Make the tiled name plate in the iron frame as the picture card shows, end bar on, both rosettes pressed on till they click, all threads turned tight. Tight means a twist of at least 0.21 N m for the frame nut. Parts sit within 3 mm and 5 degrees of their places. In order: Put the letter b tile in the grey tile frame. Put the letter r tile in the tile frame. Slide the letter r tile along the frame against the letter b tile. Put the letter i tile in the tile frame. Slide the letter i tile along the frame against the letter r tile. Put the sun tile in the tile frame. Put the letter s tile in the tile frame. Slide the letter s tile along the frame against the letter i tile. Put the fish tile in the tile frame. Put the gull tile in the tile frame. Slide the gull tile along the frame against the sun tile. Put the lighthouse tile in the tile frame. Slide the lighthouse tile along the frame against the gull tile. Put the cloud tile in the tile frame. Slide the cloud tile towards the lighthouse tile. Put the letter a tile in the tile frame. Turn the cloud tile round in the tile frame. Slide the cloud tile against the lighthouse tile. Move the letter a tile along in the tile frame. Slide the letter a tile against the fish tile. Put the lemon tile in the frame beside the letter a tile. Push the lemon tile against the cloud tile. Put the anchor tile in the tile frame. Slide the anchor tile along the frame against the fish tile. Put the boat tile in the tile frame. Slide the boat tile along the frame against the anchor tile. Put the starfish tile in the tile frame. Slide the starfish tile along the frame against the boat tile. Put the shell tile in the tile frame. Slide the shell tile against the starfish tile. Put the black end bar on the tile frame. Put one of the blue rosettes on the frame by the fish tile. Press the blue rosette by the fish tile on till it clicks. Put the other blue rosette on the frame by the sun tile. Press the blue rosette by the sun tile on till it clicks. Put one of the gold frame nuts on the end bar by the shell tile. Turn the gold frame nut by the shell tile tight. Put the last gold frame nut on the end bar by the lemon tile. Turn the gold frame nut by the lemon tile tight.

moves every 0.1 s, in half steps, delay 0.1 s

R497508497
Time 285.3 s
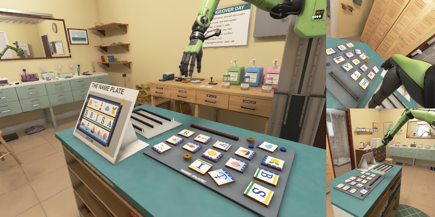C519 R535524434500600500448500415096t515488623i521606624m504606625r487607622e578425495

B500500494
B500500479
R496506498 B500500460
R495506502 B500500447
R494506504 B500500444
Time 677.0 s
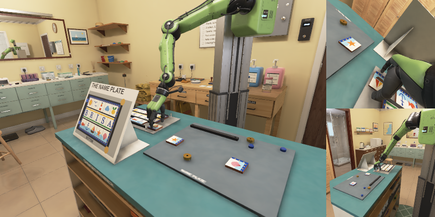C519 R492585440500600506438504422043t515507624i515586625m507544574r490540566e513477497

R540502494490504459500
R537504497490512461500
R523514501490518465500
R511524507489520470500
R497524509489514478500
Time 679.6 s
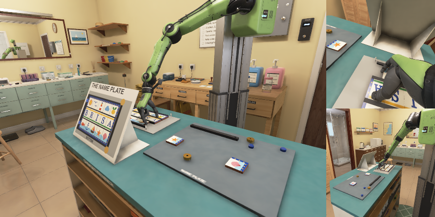C519 R482586457536593492430521431043t515507624i515586625m507544574r490540566e515479503

R485472500508498493500
R496468493510494491500
R502472487508490491500
R508478471503478497500
R513484454499464502500
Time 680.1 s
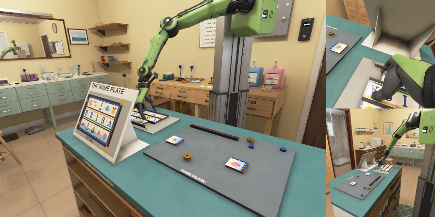C519 R480578457541591499435529430043t515507624i515586625m507544574r490540566e511471499

R521484437493452506500
R524478428490442509500
R527474423488438510500
R527474423487438512500
R528472427487438512500
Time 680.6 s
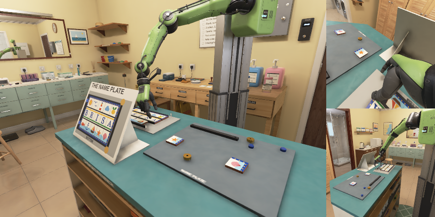C519 R487571441532594510473520406043t515507624i515586625m507544574r490540566e510467490

R528470431485438513500
R529470431483438511500
R530468433483440511500
R531466435483440511500
R529466437481440512500
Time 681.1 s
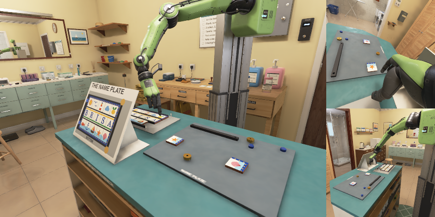C519 R494561424515598510526506404043t515507624i515586625m507544574r490540566e510462479

R531466436479442513500
R532464438479442513500
R531464443479444513500
R530466447478448511500
R523476460483462507500
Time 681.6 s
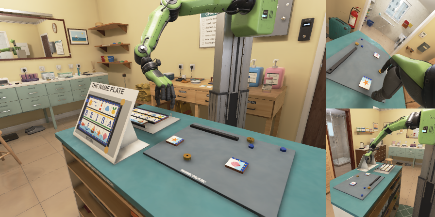C519 R502551408502600495570495429043t515507624i515586625m507544574r490540566e511456469

R513486475489476505500
R505496488495488504500
R500502494
hold
hold
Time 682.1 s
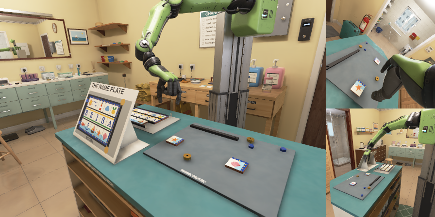C519 R505547404499599488581494441043t515507624i515586625m507544574r490540566e512453466

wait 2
R497508497
R497514497e501510498
R499528496e501522496
R498542494e501536498
R496554495e500542500
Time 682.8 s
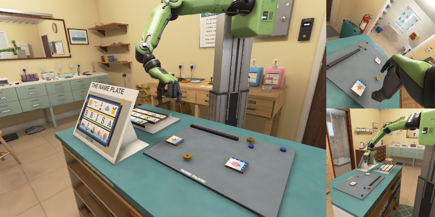C519 R505550404499599488581494441043t515507624i515586625m507544574r490540566e511455466

R496564495e501548502
R497564497e501548502
R496558495e499546498
R496554495501498498500e501544498
R498554494e501544498
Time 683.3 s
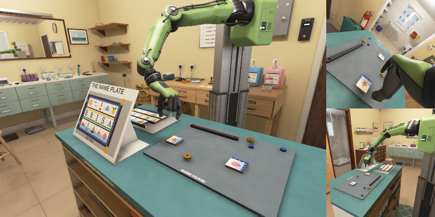C519 R505563404498599488580494441043t515507624i515586625m507544574r490540566e511467466

R498556494e499546498
R496556493e499546498
R496554493e501544498
R496546495e501542496
R496534495e500532494
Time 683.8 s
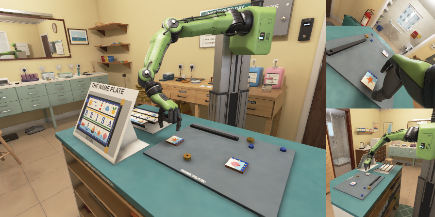C519 R505575404499599488581494441043t515507624i515586625m507544574r490540566e511480466

hold
hold
hold
hold
hold
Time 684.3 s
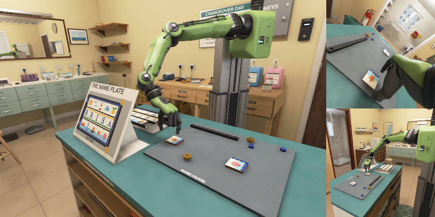C519 R505577404499599488581494441043t515507624i515586625m507544574r490540566e512484465

R512520492503504503500
R524532491504508505500
R531538491504510507500
R527538492501510510500
R517538495495508512500
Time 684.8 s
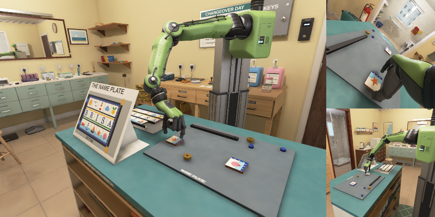C519 R510582403495599491578498437043t515507624i515586625m507544574r490540566e512484465

R508534498489504512500
R502530499486500510500
R499524498488500510500
hold
R499512496t500501500
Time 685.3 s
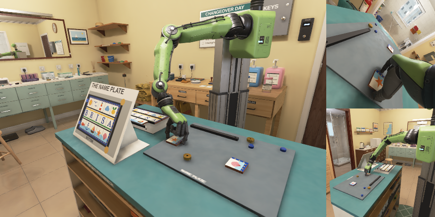C519 R511588403485597483576500435043t515507624i515586625m507544574r490540566e511487469

hold
Rt500502500
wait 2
Rt500509500i500494500
Rt500513500
hold
Ri501494500
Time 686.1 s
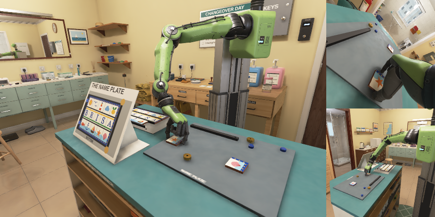C519 R511588403485597483576500435041t514508624i514584625m507544574r490540566e511487469

Rt502504500i501494500
hold
Rt501504500
hold
Ri500495500
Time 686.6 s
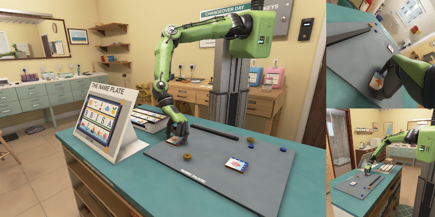C519 R511588403485597483576500435036t514511624i514581625m507544574r490540566e511487469

hold
Ri501500500
Rt501500500i501499500
Rt501505500i501495500m500500499r500500499
Rt501509500i501490500m500500497r500500497
hold
Rt502509499m500500497r500500497
Rt502509499i502490499m500500497r500500497
hold
Rt502509499m500500497r500500497
R495504497503498497500
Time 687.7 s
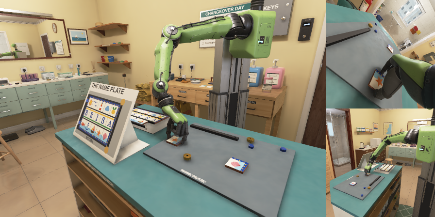C519 R511588403485597482576500435034t514513624i514579625m507544569r490540561e511487469

R495492497505494490500m500500497r500501497
R494478495508490485500
R496468495510490485500t500509499m500500497r500501498
R499474496509492489500
R499490496m500501498r500501499
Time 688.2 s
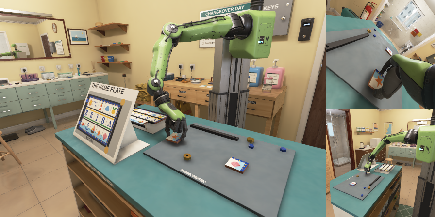C519 R511583403495599487579496439033t515513624i515579625m507544565r490542557e511484466

R499502496501498498500
hold
hold
hold
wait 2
R497500497
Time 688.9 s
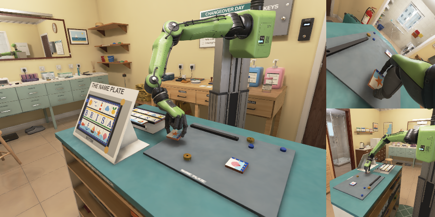C519 R511581403497599489580495441033t515514624i515579625m507545563r490542556e512483465

R497486497e501478496
R499470496e501462496
R501458496e502452493
R501448498e502448493
R499446498e502448491
